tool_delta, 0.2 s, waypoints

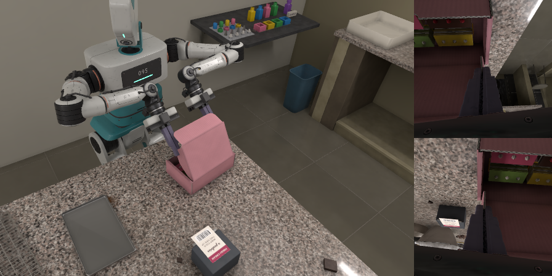R -59 888 895, 48 70 -53, 77 -5 64, 2. L 94 889 1045, 52 70 -48, 65 5 76, 2. Base. Camera 1044, 4 67 74, 100 -6 0

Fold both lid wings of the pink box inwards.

R524494505496481490518 L523507505504481510498 B499500500
